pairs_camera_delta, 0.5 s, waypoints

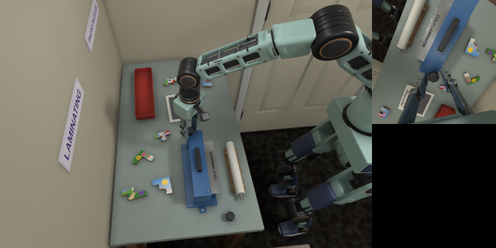R 14 21 953, 2 58 81, -66 61 -43, 41. Base. Camera 925, -2 -58 -82

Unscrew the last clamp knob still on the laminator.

position x=+0 y=+0 z=+0 rotation rx=+0.6 ry=+36.5 rz=+51.1 | base forward=+1 left=+0 turn_left=+0.0
